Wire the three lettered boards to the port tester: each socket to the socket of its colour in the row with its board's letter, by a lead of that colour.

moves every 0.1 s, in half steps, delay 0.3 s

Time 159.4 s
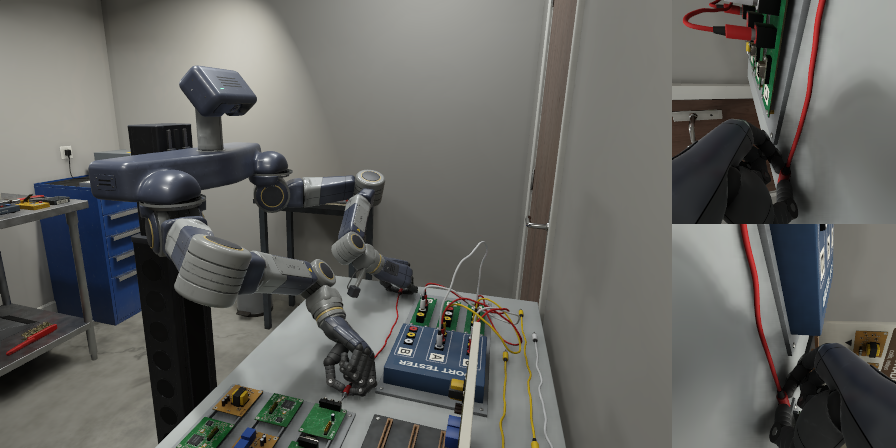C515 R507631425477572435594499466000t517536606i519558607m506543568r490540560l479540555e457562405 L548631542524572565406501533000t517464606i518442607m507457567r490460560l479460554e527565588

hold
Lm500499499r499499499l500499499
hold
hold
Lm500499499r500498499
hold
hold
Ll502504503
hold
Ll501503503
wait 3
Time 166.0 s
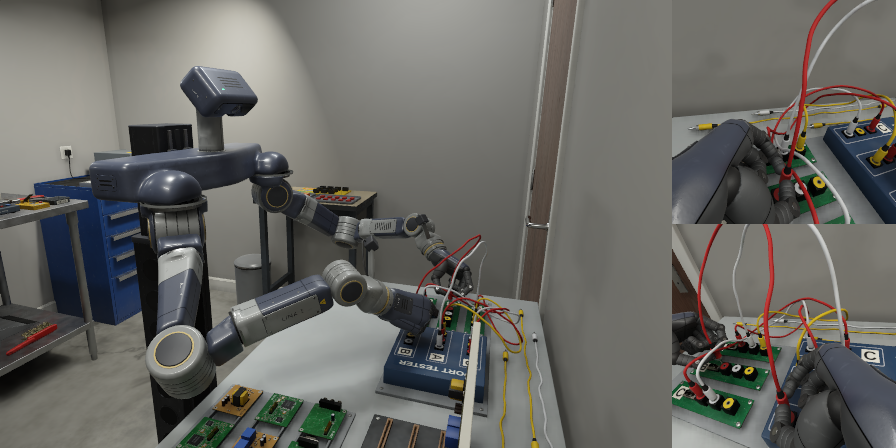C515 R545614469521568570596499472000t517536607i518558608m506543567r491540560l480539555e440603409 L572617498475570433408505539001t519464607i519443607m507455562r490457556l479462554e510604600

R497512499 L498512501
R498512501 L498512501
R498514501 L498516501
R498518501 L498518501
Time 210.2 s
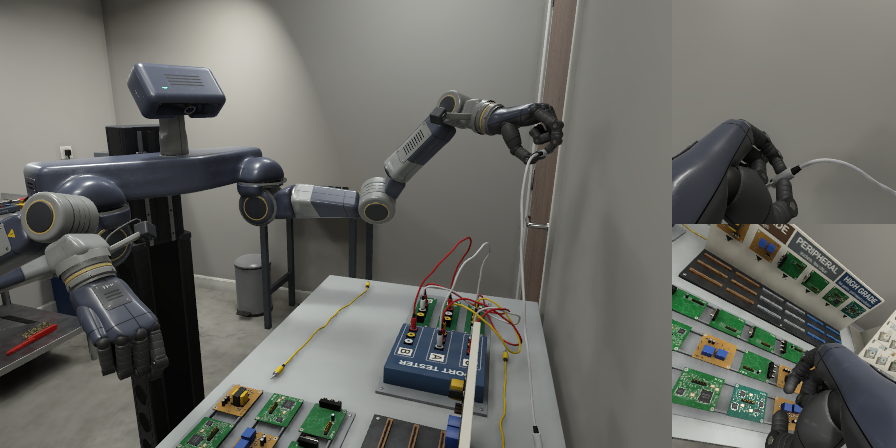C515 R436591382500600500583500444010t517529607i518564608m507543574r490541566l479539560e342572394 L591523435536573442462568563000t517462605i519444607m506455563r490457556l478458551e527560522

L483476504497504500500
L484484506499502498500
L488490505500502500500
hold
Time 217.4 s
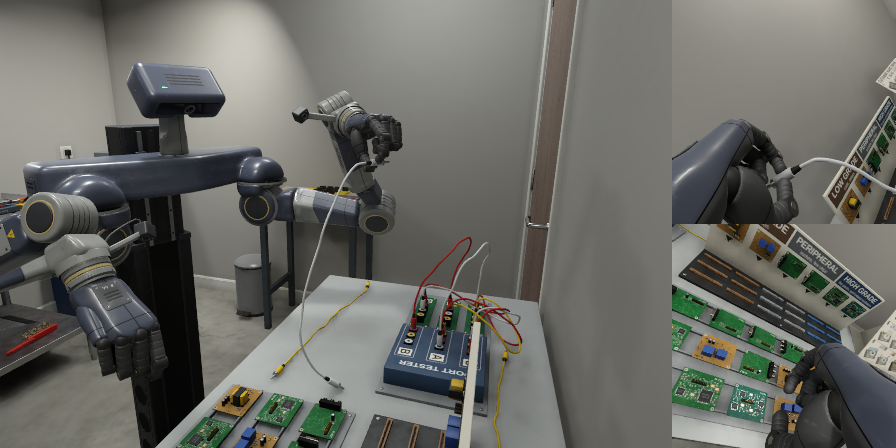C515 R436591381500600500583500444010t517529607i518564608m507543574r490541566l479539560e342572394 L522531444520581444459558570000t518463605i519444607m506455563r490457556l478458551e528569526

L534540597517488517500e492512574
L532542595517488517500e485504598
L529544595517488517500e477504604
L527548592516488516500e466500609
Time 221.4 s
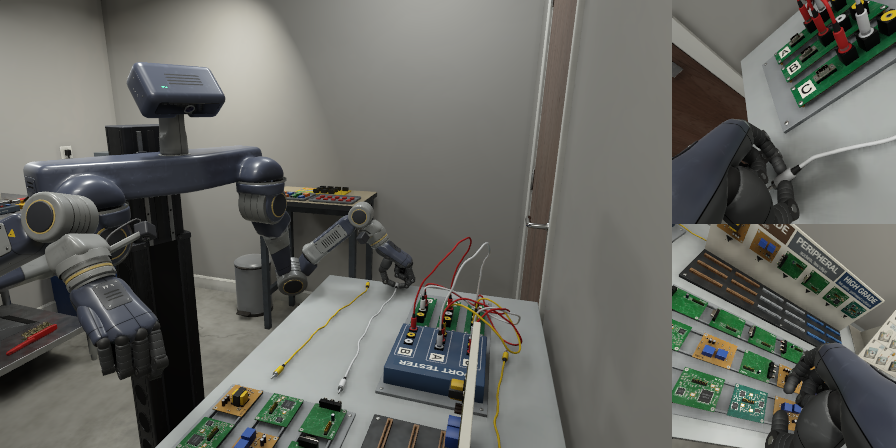C515 R436591382500600500583500444010t517529607i518564608m507543574r490541566l479539560e342572394 L546630545499600501404499527002t518465606i519442608m506455563r490457556l478458551e467630569

L500500500m500500506r500501504l501502504
Lm500500504r500500503l501502503
L497494500m500499503r500500502l501501503
L497484500m500500502r500500502e511498501
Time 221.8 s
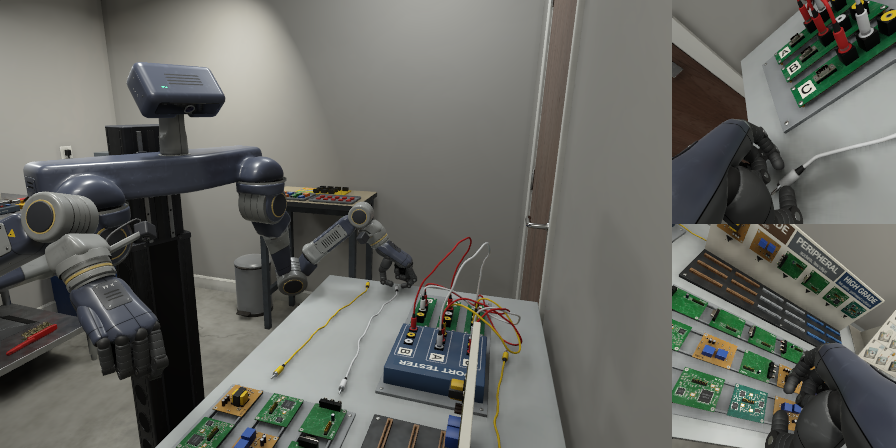C515 R436591382500600500583500444010t517529607i518564608m507543574r490541566l479539560e342572394 L546630545499600501404499527010t518471606i518435607m506457569r490460560l478460554e467630569

L500470500r500500502l500500502e524494501
L500458500m500500501r500500502e535486510
L501438494499500498500r500500502
L501412489
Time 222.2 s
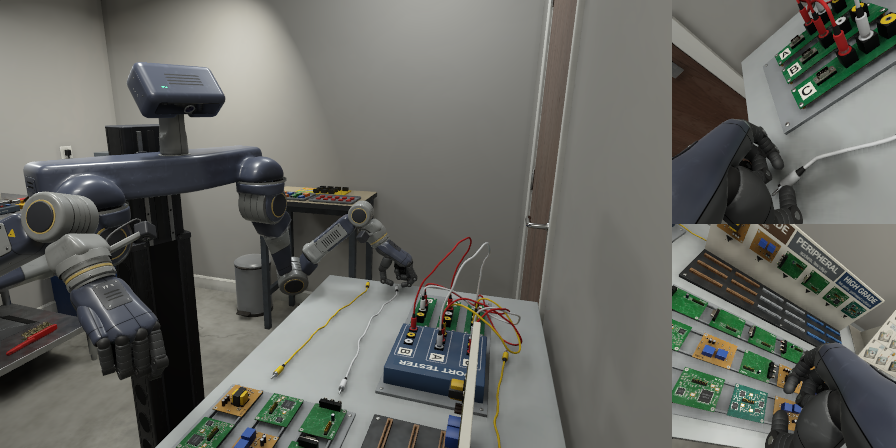C515 R436591382500600500583500444010t517529607i518564608m507543574r490541566l479539560e342572394 L546628545499600501404499527009t518470606i518435607m506457574r490460564l479461558e470629570

L505398481497502497500e576428551
L508394472498502494500e580420543
L509396464498502494500e578412534
L511400454496504493500e567398538
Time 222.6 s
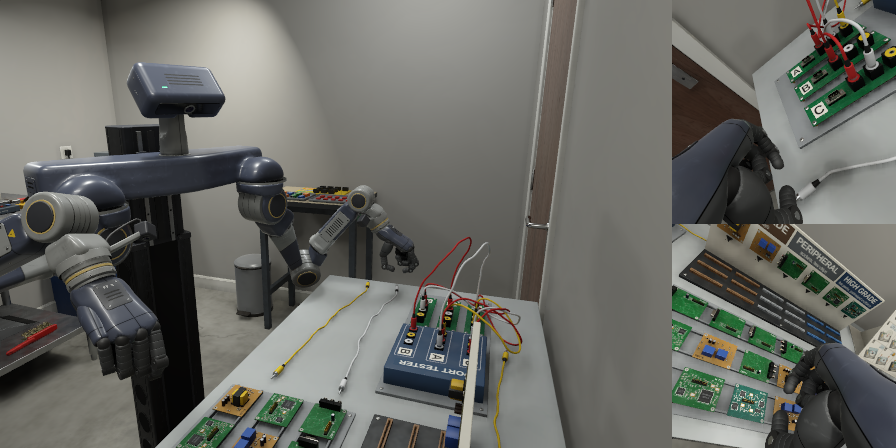C515 R436591382500600500583500444010t517529607i518564608m507543574r490541566l479539560e342572394 L546615544500600500404500527009t518470606i518435607m506457574r490460566l479461559e479623574

L515406446497504490500e554386541
L516412438495504488500e547382531
L518418431495504488500e542386517
L520424424494504487500e548406489
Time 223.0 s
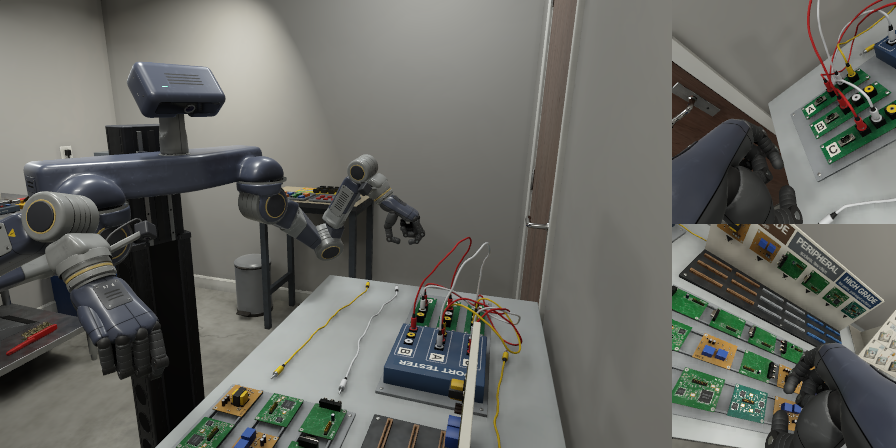C515 R437591382500600500583500444010t517529607i518564608m507543574r490541566l479539560e342572394 L549590534506600498405506529009t518470606i518435607m506457574r490460566l479461559e498597586

L523430418494504484500e553430467
L525438414494504484500
L527444410496504485500
L528450409494504487500
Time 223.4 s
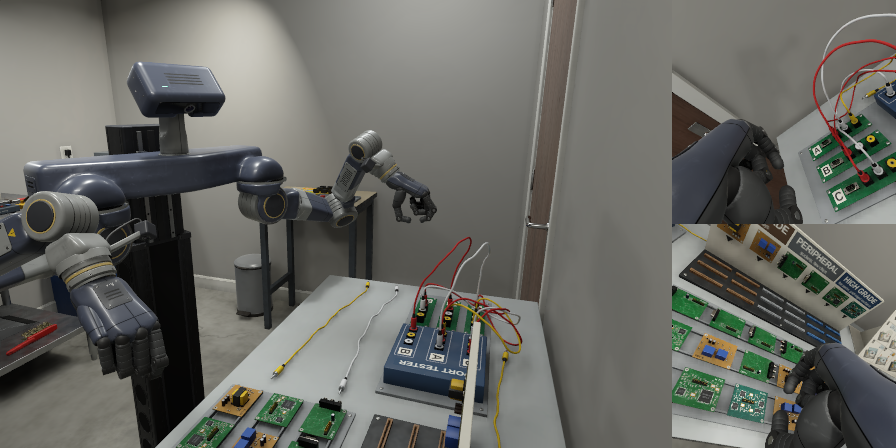C515 R436591382500600500583500444010t517529607i518564608m507543574r490541566l479539560e342572394 L553574520514599496406514531009t518470606i518435607m506457574r490460566l479461559e506579587

L530456408495504488500
L532464404495504488500e536458431
L535472401495502488500
L536480400497502490500
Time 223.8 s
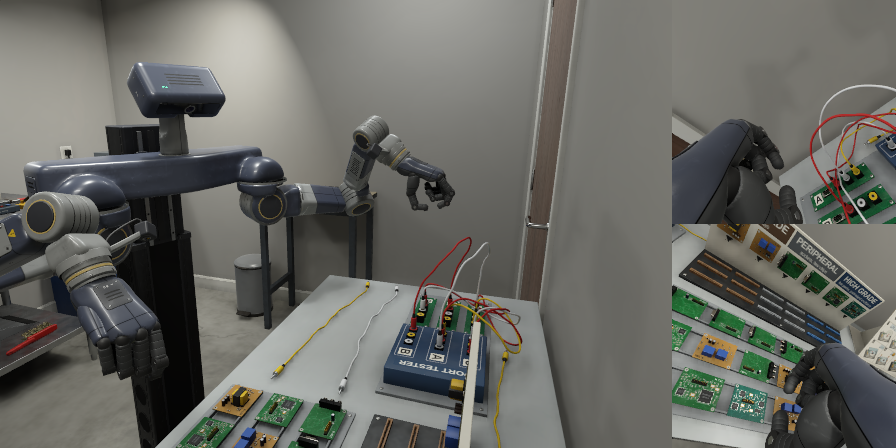C515 R437591382500600500583500444010t517529607i518564608m507543574r490541566l479539560e342572394 L560562500524597492409525533009t518470606i518435607m506457574r490460566l479461559e518568574

L536492400498502491500
L539500400
L542508400498500494500
L542516400
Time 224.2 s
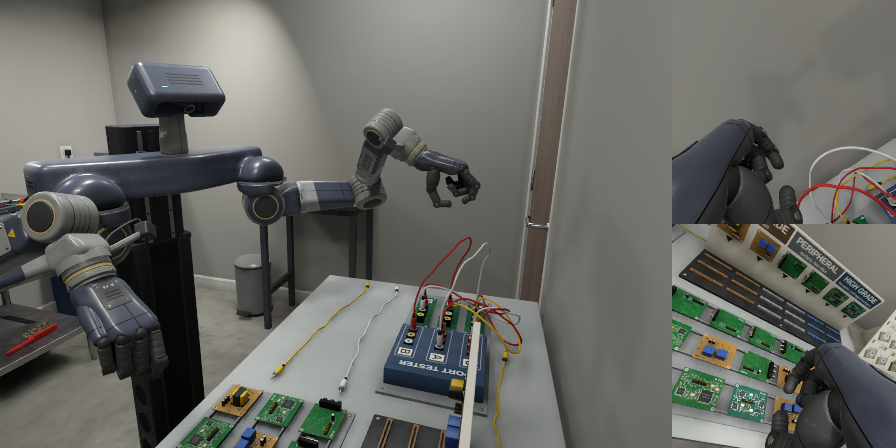C515 R436591382500600500583500444010t517529607i518564608m507543574r490541566l479539560e342572394 L568555478530595489412532535009t518470606i518435607m506457574r490460566l479461559e525560558

L542526403
L541534406
L538546411500500500500
L535558417501500504500e489510418
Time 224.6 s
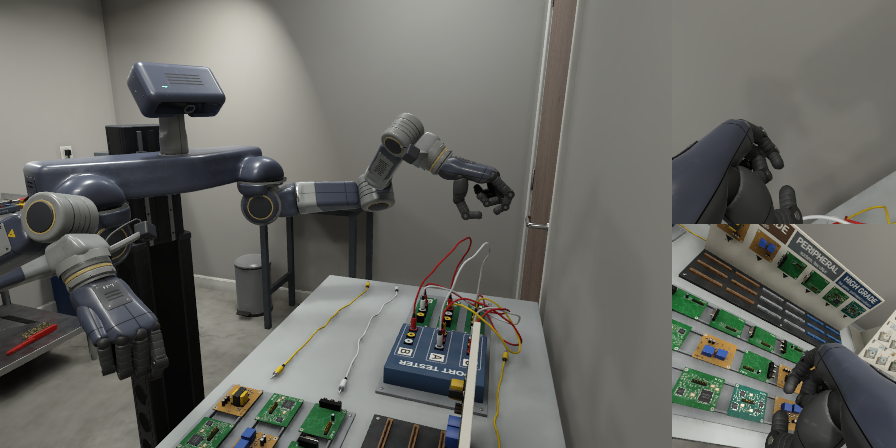C515 R436591382500600500583500444010t517529607i518564608m507543574r490541566l479539560e342572394 L577557455533594488413535535009t518470606i518435607m506457574r490460566l479461559e528558538

L528576430502500509500e487516431
L519594451503500510500e489526449
L510606474504500515500
L501610494506500516500
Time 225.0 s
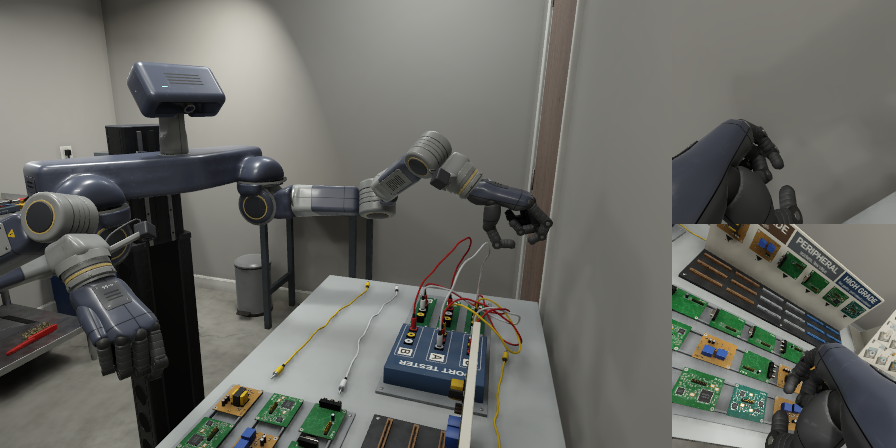C515 R436591382500600500583500444010t517529607i518564608m507543574r490541566l479539560e342571394 L586566435532594489413534535009t518470606i518435607m506457574r490460566l479461559e527559520

L495612504506500516500
L492612506504500517500
L491610505505500519500
L491608505508500519500e490534485
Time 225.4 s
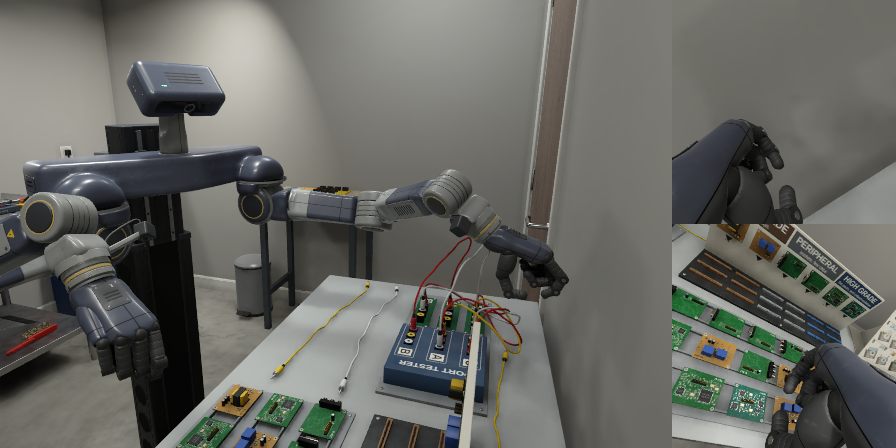C515 R436591381500600500583500444010t517529607i518564608m507543574r490541566l479539560e342571394 L588588427522597492410523536009t518470606i518435607m506457574r490460566l479461559e525567512

L491600508507500518500e491530486
L493586511504500515500e491530492
L495562519503500510500
L503538532501500504500
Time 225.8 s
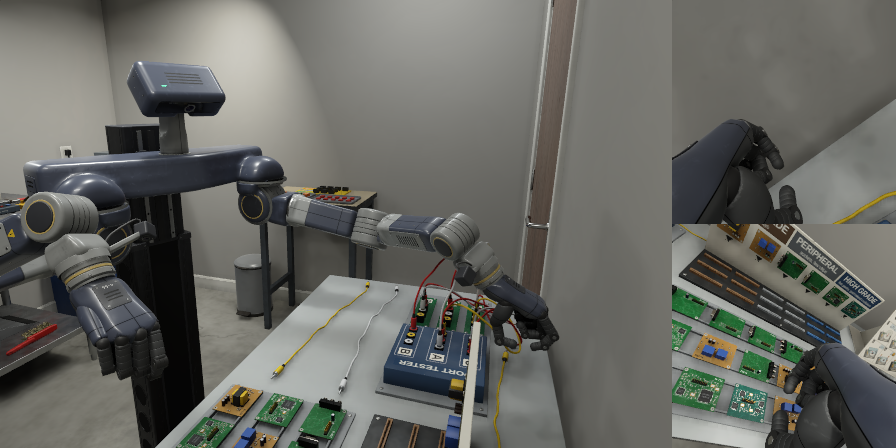C515 R436591382500600500583500444010t517529607i518564608m507543574r490541566l479539560e342572394 L586613428508600497407508537009t518470606i518435607m506457574r490460566l479461559e524576510

L511520548
L514508561
L516502567
L516500570t499502501
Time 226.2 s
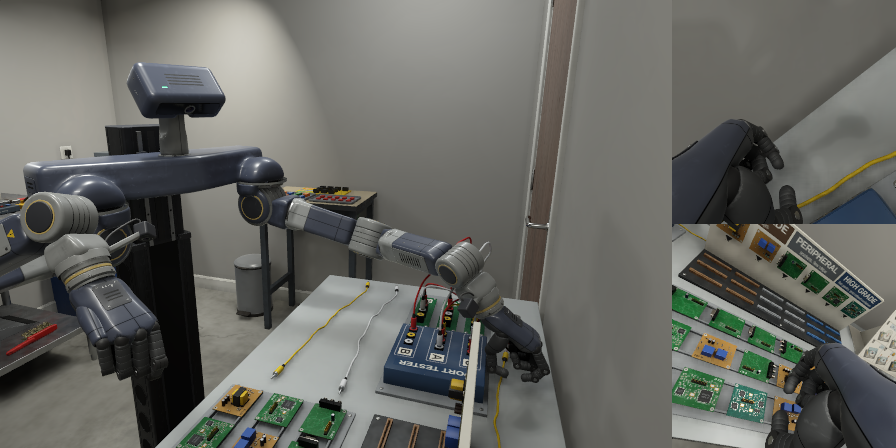C515 R436591381500600500583500444010t517529607i518564608m507543574r490541566l479539560e342572394 L585627432500600500407500537009t518470606i518435607m506457574r490460566l479461559e523582512

L515500565e505508550
L512500558t499504501e505504543
L509500545t499505501
L505500535t499506501
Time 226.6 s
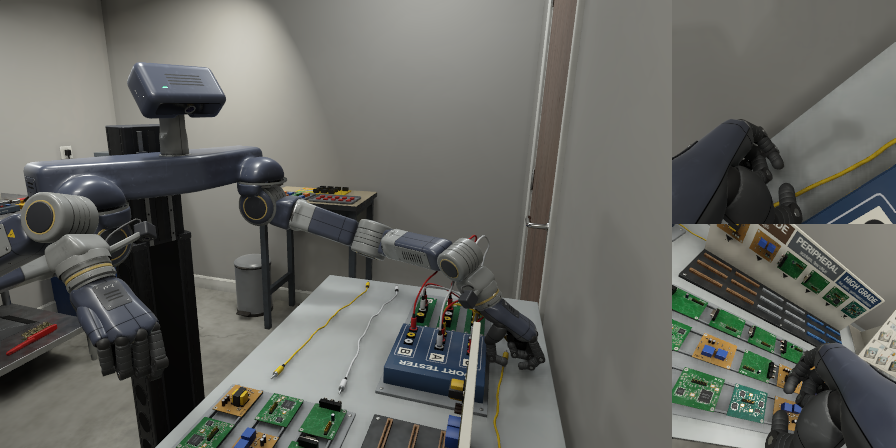C515 R436591381500600500583500444010t517529607i518564608m507543574r490541566l479539560e342572394 L589628445500600500407500537007t518468606i518435607m506457574r490460566l479461559e525586523

L502500524t498507502l500499501
Lt498507502
Lt498508502
hold
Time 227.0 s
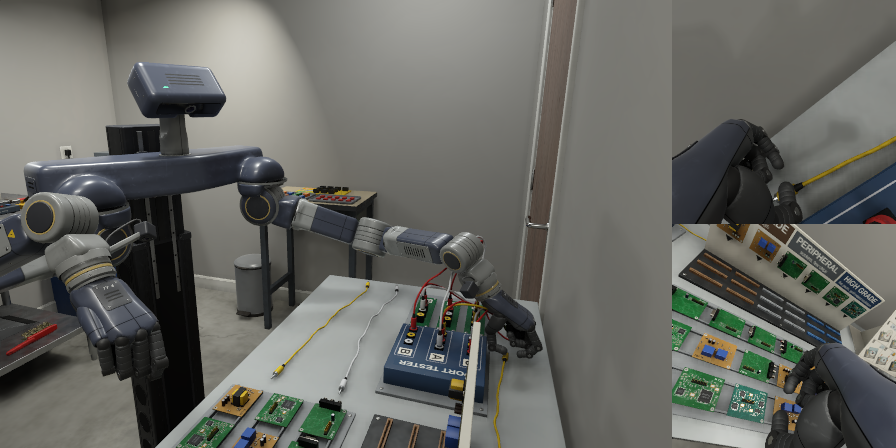C515 R436591381500600500583500444010t517529607i518564608m507543574r490541566l479539560e342572394 L592628454500600500407500537006t519467605i518435607m506457574r490460566l479461559e525587531

Lt497508502
L495500504499508498500t497508501
L500500503499522498500t497508501l501500500
L503500503499530498500
L501500504499532498500t498506500
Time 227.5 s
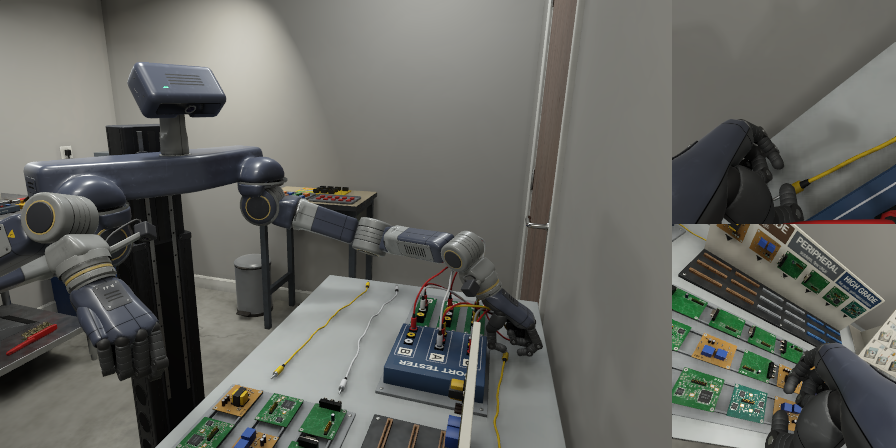C515 R437591381500600500583500444010t517529607i518564608m507543574r490541566l479539560e342572394 L593628455500600500407500537008t519469606i518435607m506457574r490460566l479461560e525587531

L498498504497534500500
L494498505497534500500
L493500504499532498500t500500499
L493502504500530500500t502496499
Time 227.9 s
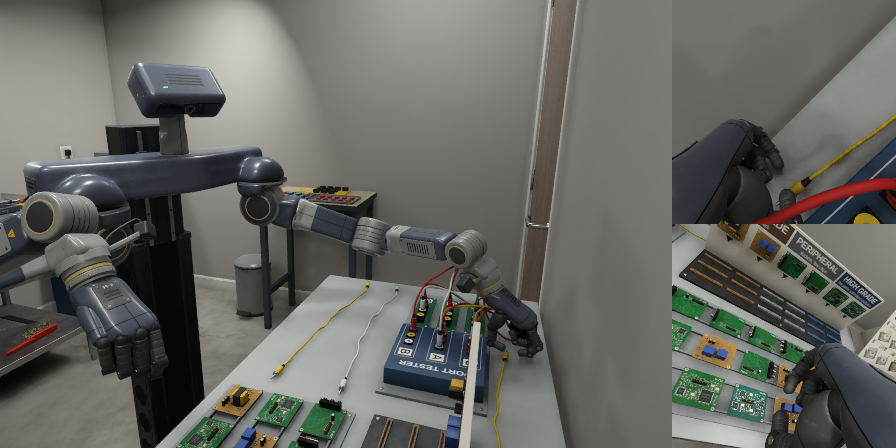C515 R436591382500600500583500444010t517529607i518564608m507543574r490541566l479539560e342572394 L593628455500600500416500554013t516473606i518435607m506457574r490460566l479461560e525587533

L493506504500522500500t502495499
L494512502500512500500t502495500
L497516503500506500500t501496501
L500516500e500498497
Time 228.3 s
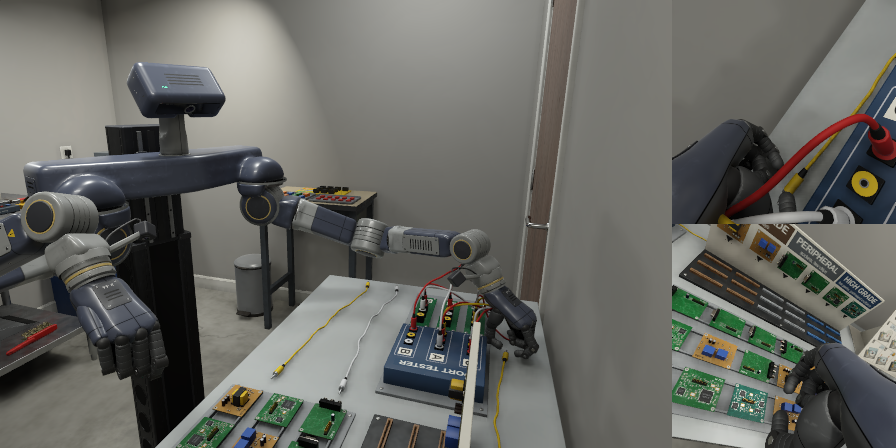C515 R436591382500600500583500444010t517529607i518564608m507543574r490541566l479539560e342572394 L592628456500600500431500572014t516475605i518435607m506457574r490460566l479461560e525589534

L501510502t500499501e502496499
hold
L500502503
hold
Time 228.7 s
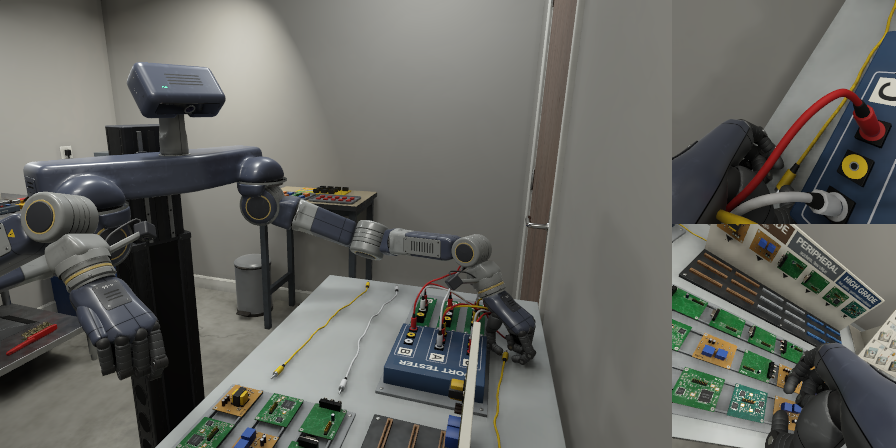C515 R436591382500600500583500444010t517529607i518564608m507543574r490541566l479539560e342572394 L591632455500600500436500577009t518470606i518435607m506457574r490460566l479461560e524590534

Lt500501500
Lt500496500i501504501
hold
Li501505500
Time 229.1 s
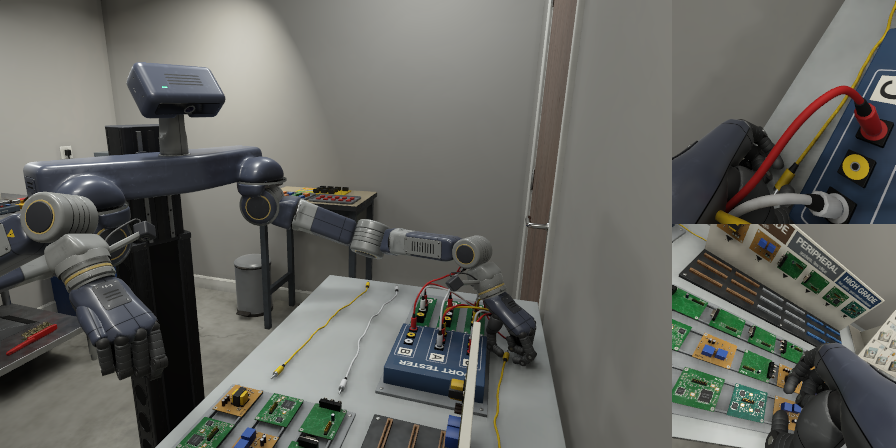C515 R436591382500600500583500444010t517529607i518564608m507543574r490541566l479539560e342572394 L592632455500600500436500576009t518470606i518435607m506457574r490460566l479461560e525589534

Lt500498500i500505500
Li500505500
Lt500498498i500505498l500500499
Lt502485491i503515490m500500497r500499498l500500498
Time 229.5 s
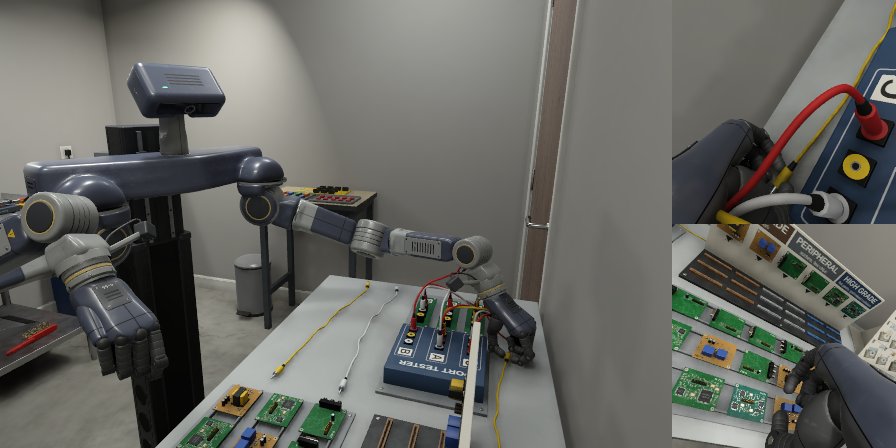C515 R436591382500600500583500444010t517529607i518564608m507543574r490541566l479539560e342572394 L592632455500600500436500576003t518466607i519439608m506457574r490460566l479461560e525589534

Lt504475483i506523482r500500497l500500497
Lt504474482i505524482m500500497
Li505523482m500500497r500500497l500500497
Lt504475483m500500497r500500497
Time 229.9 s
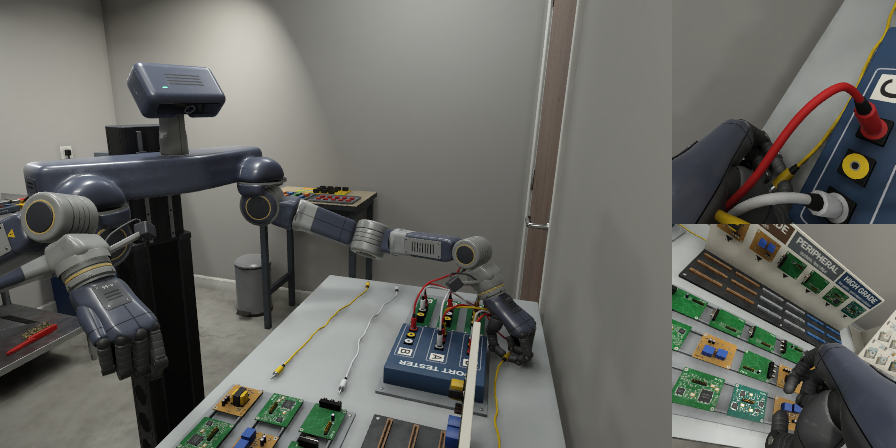C515 R436591382500600500583500444010t517529607i518564608m507543574r490541566l479539560e342572394 L592632456500600500435500576000t517464605i519444606m506456572r490460564l479460558e525590534

Li506524481m500500497l500500498
Lt505475482i506525481m500500497r500500497l500499498
hold
L498496501t505474481m500500497r500499497l500499498
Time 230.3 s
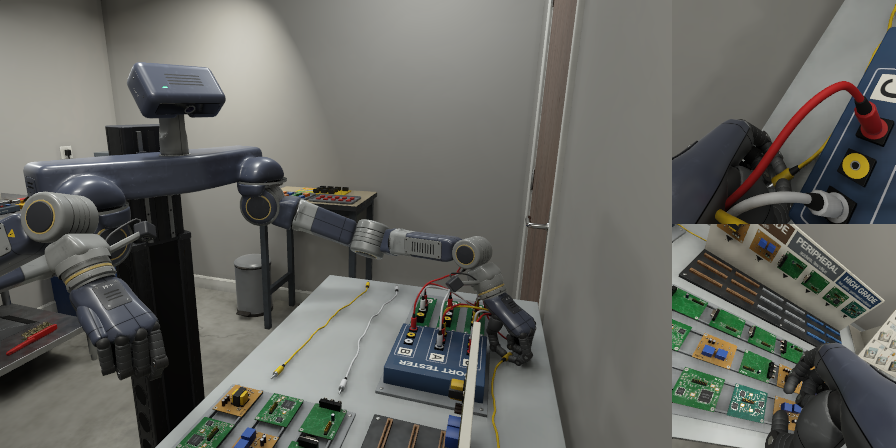C515 R436591382500600500583500444010t517529607i518564608m507543574r490541566l479539560e342572394 L592632456500600500435500576000t517463605i519444607m506456569r491460561l479460555e525590534

L498488501
L498478501
L498470501i506526479m500499498r499499499l500499498
L497462500497498500500
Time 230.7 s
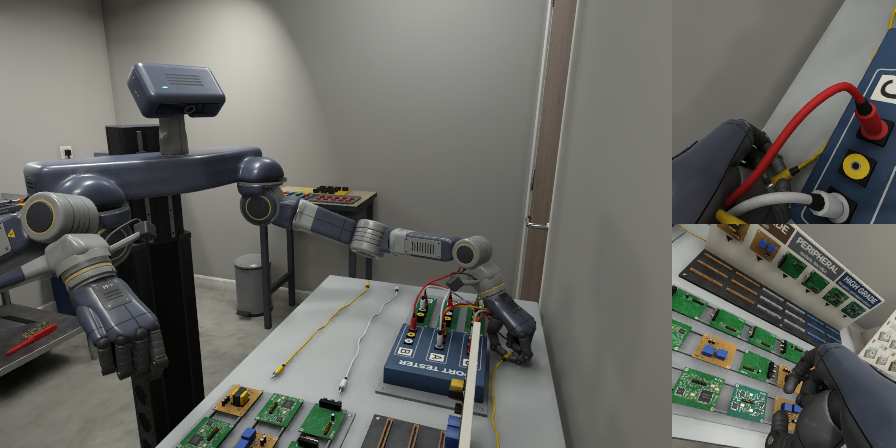C515 R436591382500600500583500444010t517529607i518564608m507543574r490541566l479539560e342572394 L592631455500600500436500576000t516462605i519443608m506456565r491459558l479459553e525589534

L497452497496498498500
L496436493496496495500r500499499
L496418485495492494500
L493406479492490494500
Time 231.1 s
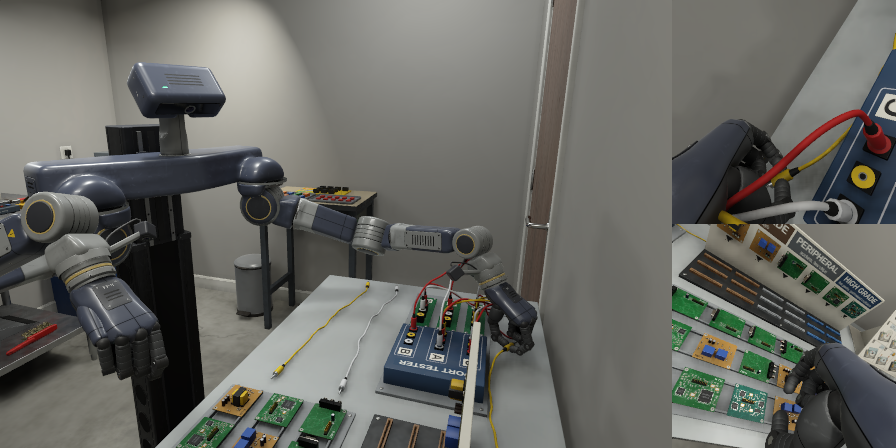C515 R436591382500600500583500444010t517529607i518564608m507543574r490541566l479539560e342572394 L592625455500600499435501576000t515462605i519443608m506455563r490458557l478458551e525587534

L493398472490488490500e509456492
L491396471487490487500e509456492
L490396472486492486500e506460495
L490396475484496484500
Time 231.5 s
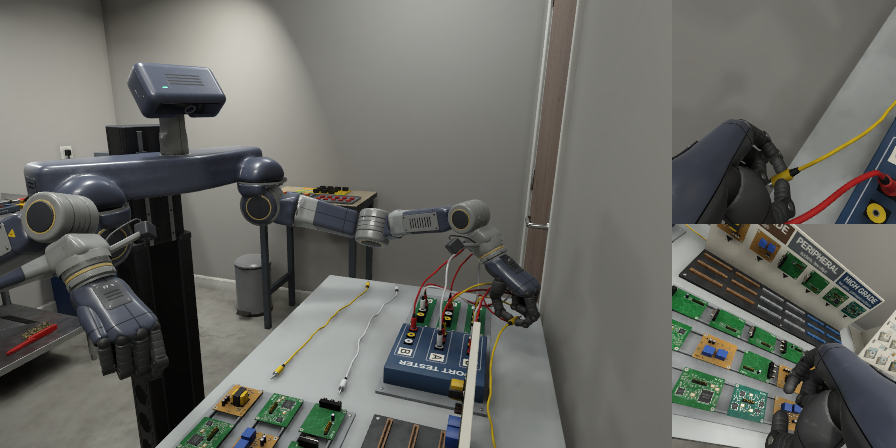C515 R436591382500600500583500444010t517529607i518564608m507543574r490541566l479539560e342572394 L591607451505600494431508572000t515462605i519443608m506455563r490458556l478458551e527582534

L490396475483500483500
L489396478482504481500
L491396479482508481500
L493396482479510481500e501472502
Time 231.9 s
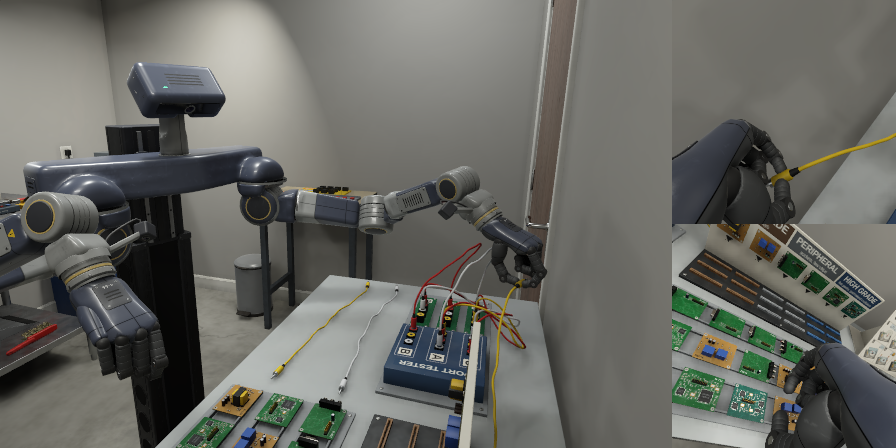C515 R436591382500600500583500444010t517529607i518564608m507543574r490541566l479539560e342572394 L590581443518597482429525566000t515462605i519443608m506455563r490458556l478458551e528571533

L496396485479510481500
L501394489479512481500
L504394489479516484500
L506396492479518484500
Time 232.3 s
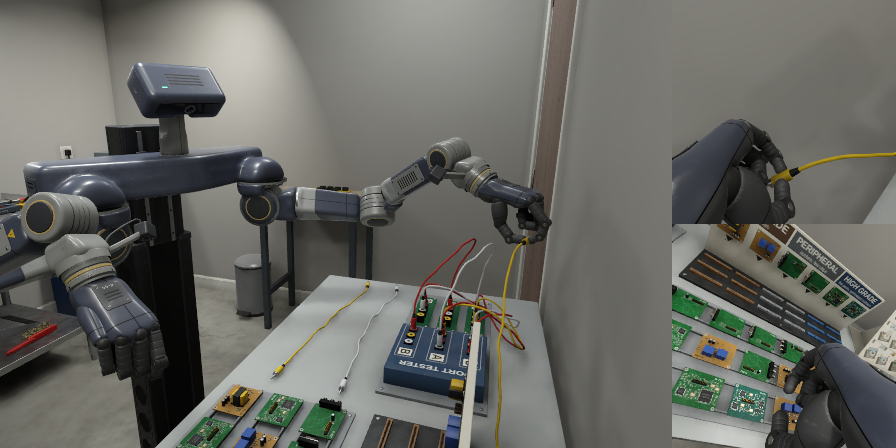C515 R436591382500600500583500444010t517529607i518564608m507543574r490541566l479539560e342572394 L589561439529591469437542566000t515462605i519443608m506455563r490458556l478458551e529567533

L506396492479518484500e496472483
L504400492480518485500e495466481
L495408488483518488500
L487422487487516490500
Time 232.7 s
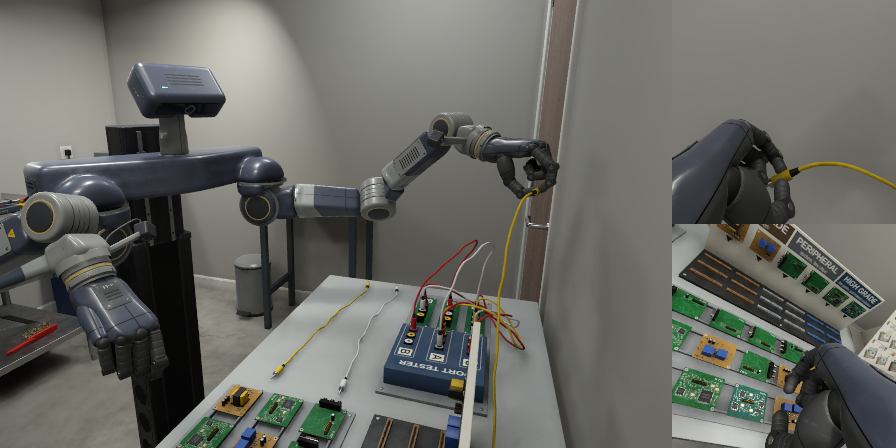C515 R436591382500600500583500444010t517529607i518564608m507543574r490541566l479539560e342572394 L590535435535579450454561564000t515462605i519443608m506455563r490458556l478458551e528559530

L480442491492512494500
L478458495496510498500
L479470499497506500500
L483480504499504498500
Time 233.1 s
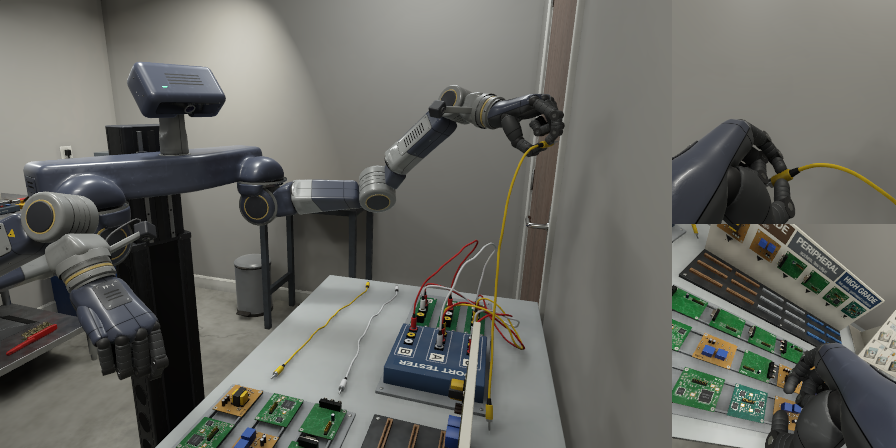C515 R436591382500600500583500444010t517529607i518564608m507543574r490541566l479539560e342572394 L589519432534571439465570562000t515462605i519443608m506455563r490458556l478458551e527554525

L485484507
L489490506500502500500
hold
L497498503
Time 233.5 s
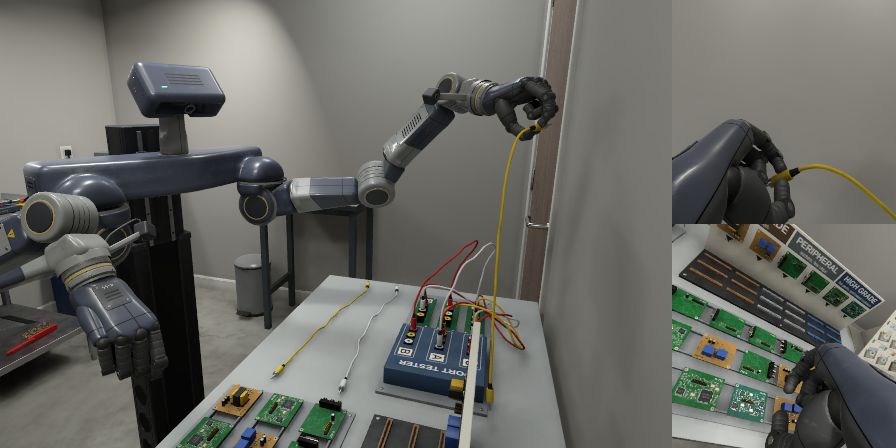C515 R436591382500600500583500444010t517529607i518564608m507543574r490541566l479539560e342572394 L585513432532570436469571563000t515462605i519443608m506455563r490458556l478458551e527550523

hold
hold
hold
hold
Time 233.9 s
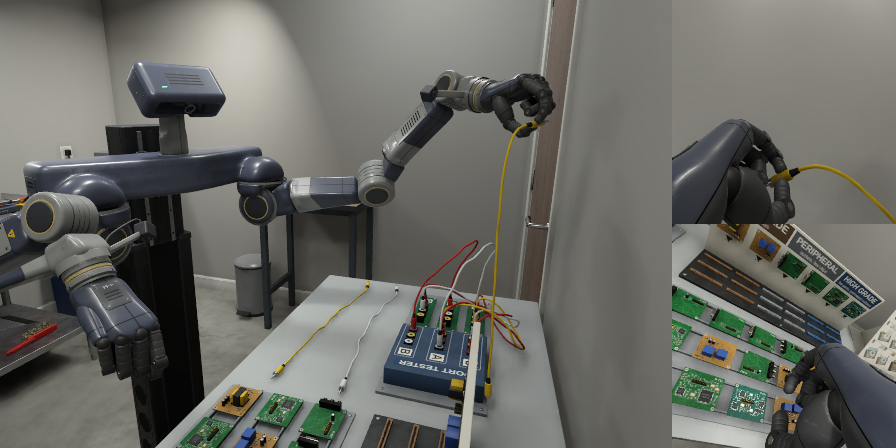C515 R436591382500600500583500444010t517529607i518564608m507543574r490541566l479539560e342572394 L584512432531570436469571563000t515462605i519443608m506455563r490458556l478458551e526550524

hold
L498500504
hold
hold
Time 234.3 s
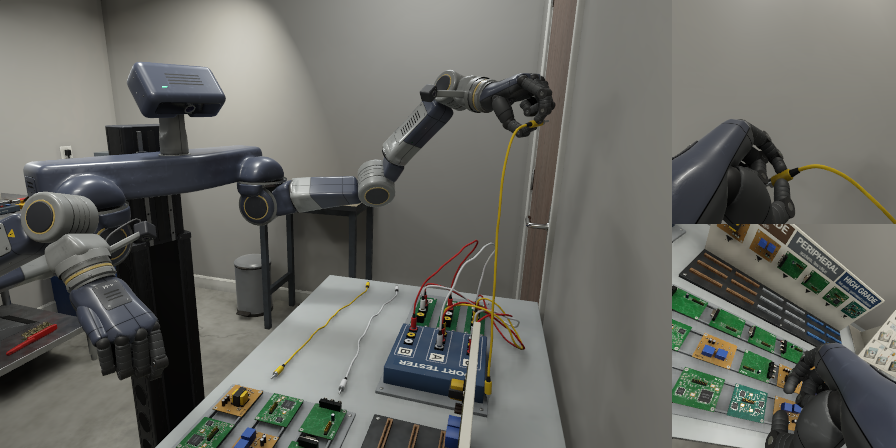C515 R436591382500600500583500444010t517529607i518564608m507543574r490541566l479539560e342572394 L584512432531570436469571563000t515462605i519443608m506455563r490458556l478458551e526550524

hold
hold
hold
hold
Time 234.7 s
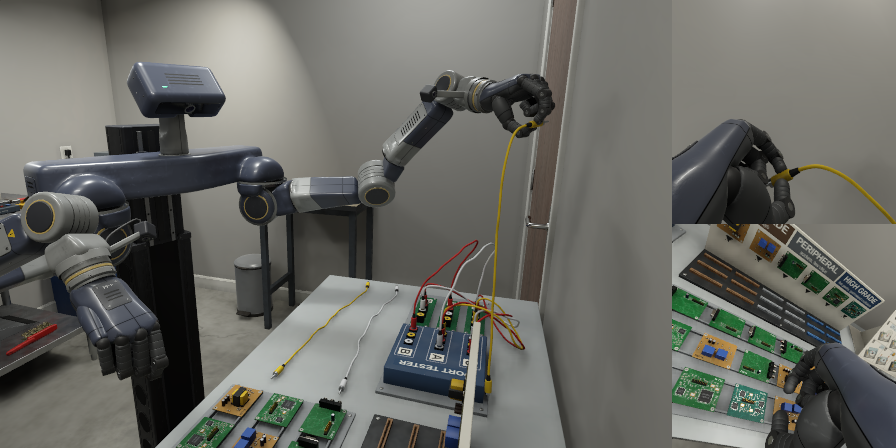C515 R436591382500600500583500444010t517529607i518564608m507543574r490541566l479539560e342572394 L584513432531570436469571563000t515462605i519443608m506455563r490458556l478458551e527550524

hold
hold
hold
hold
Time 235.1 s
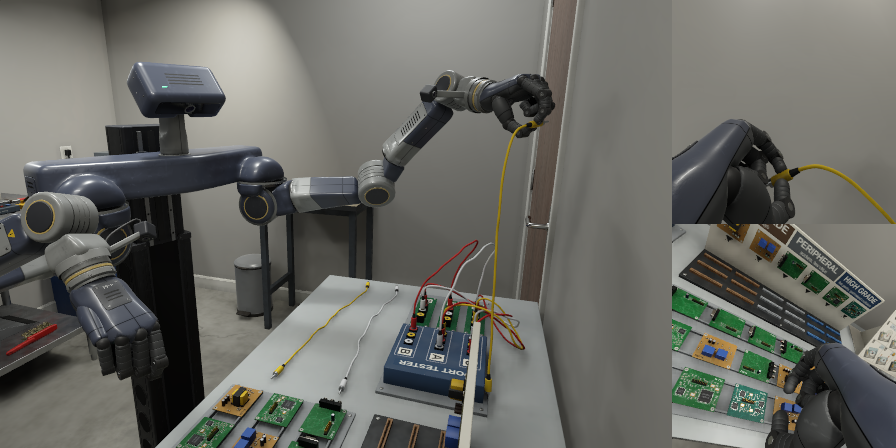C515 R436591382500600500583500444010t517529607i518564608m507543574r490541566l479539560e342572394 L584513432531570436469571563000t515462605i519443608m506455563r490458556l478458551e527550524

hold
hold
hold
hold
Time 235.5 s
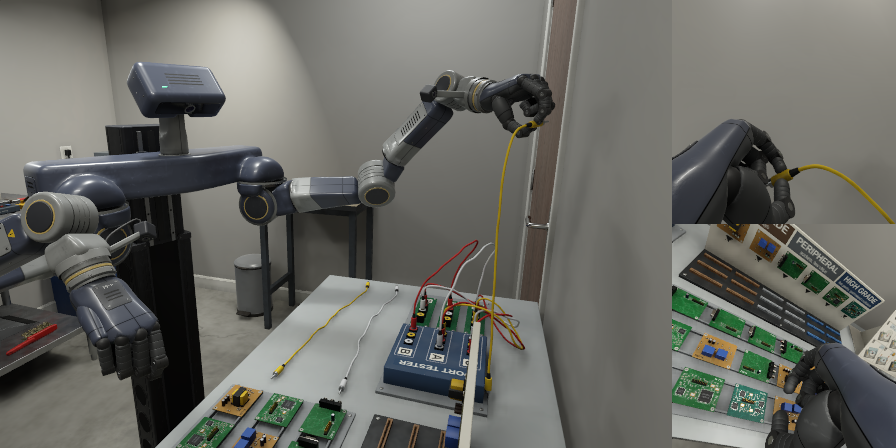C515 R436591382500600500583500444010t517529607i518564608m507543574r490541566l479539560e342572394 L584513432531570436469571563000t515462605i519443608m506455563r490458556l478458551e527550524

hold
hold
hold
hold
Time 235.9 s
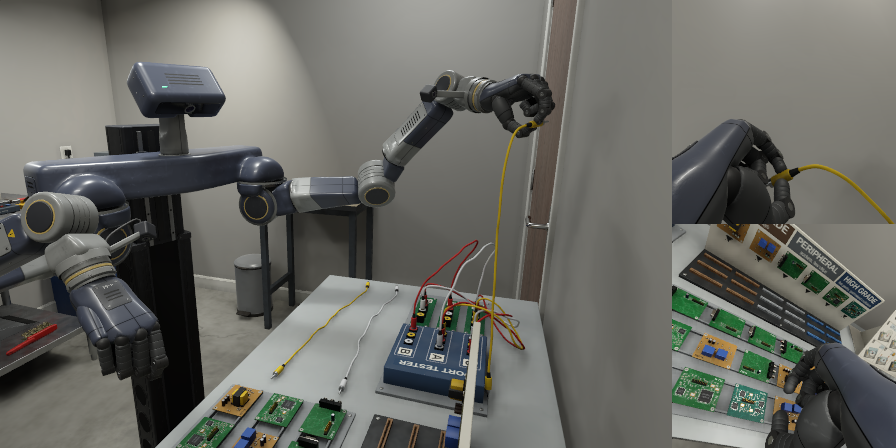C515 R436591382500600500583500444010t517529607i518564608m507543574r490541566l479539560e342572394 L584513432531570436469571563000t515462605i519443608m506455563r490458556l478458551e527550524

hold
hold
hold
hold
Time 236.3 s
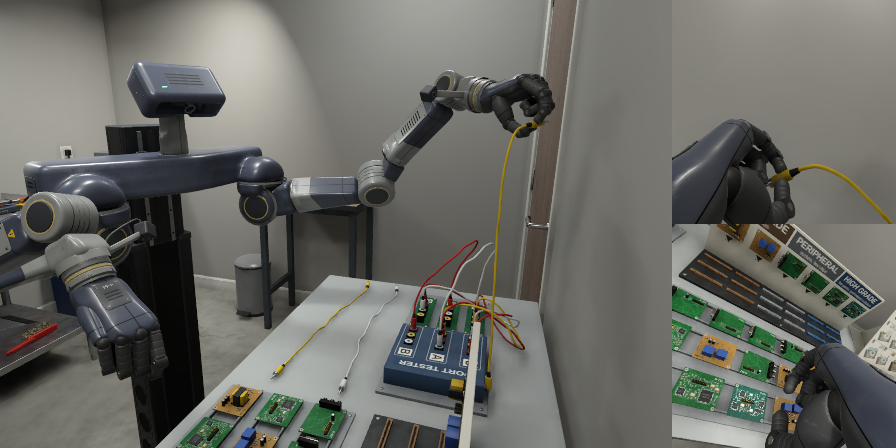C515 R436591382500600500583500444010t517529607i518564608m507543574r490541566l479539560e342572394 L584513432531570436469571563000t515462605i519443608m506455563r490458556l478458551e527550524

hold
hold
hold
hold
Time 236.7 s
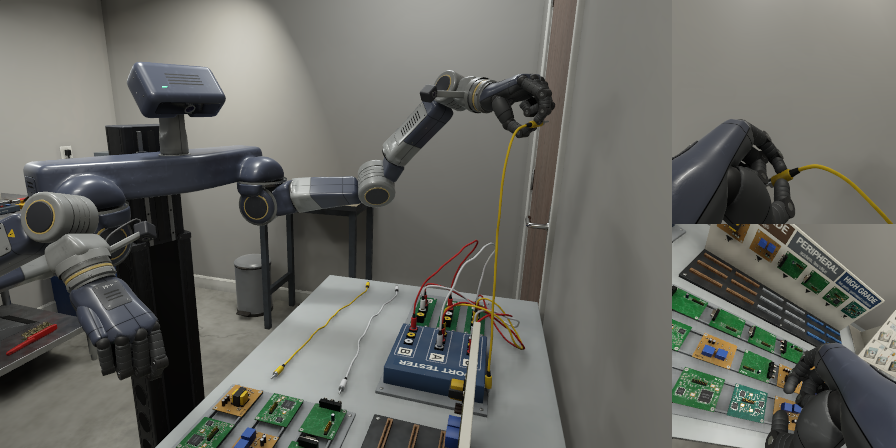C515 R436591382500600500583500444010t517529607i518564608m507543574r490541566l479539560e342572394 L584513432531570436469571563000t515462605i519443608m506455563r490458556l478458551e527550524

Le499508483
Le499514470
L498498501e496516467
Le496512470
